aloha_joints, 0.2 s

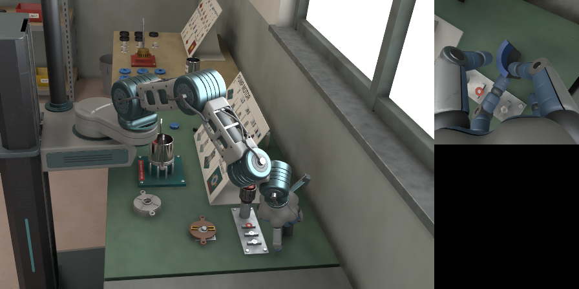R joints 50 10 59 75 -48 49 88, 526 -390 62, 33 41 -85, -29 -81 -51, 96, tips 0 -43 157, 17 0 158, 0 72 158, -5 0 152. Torso joints 581. Base. Camera 31 -1373 919, 25 83 -50, 97 -24 8
[0.875, 0.179, 1.022, 1.309, -0.833, 0.850, 1.537, 0.60, 0.000, -0.043, 0.157, 0.017, 0.000, 0.158, 0.000, 0.072, 0.158, -0.005, 0.000, 0.152, 0.581, 0.000, 0.000, 0.000]

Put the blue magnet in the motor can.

[0.869, 0.174, 1.017, 1.302, -0.792, 0.865, 1.529, 0.60, 0.000, -0.043, 0.157, 0.007, 0.000, 0.153, 0.000, 0.072, 0.158, 0.004, 0.000, 0.147, 0.581, 0.000, 0.000, 0.000]
